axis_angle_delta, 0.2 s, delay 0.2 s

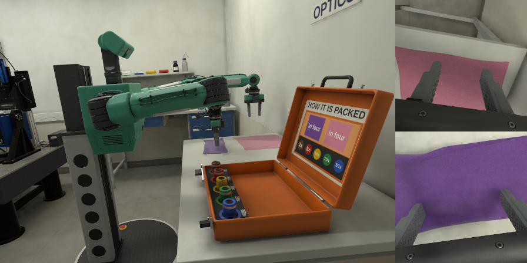R 530 61 31, 0 1 -100, 13 99 1, 100. L 805 225 132, 0 0 -100, 100 -6 0, 52. Base. Camera 333 -1072 360, 8 97 -23, 99 -10 -7

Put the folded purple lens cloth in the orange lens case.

right position: 0.1 0.0 -1.6; rotation: 0.00 -0.04 -1.00 0.5
left position: 0.0 0.0 0.0
base: 0.0 0.0 0.0
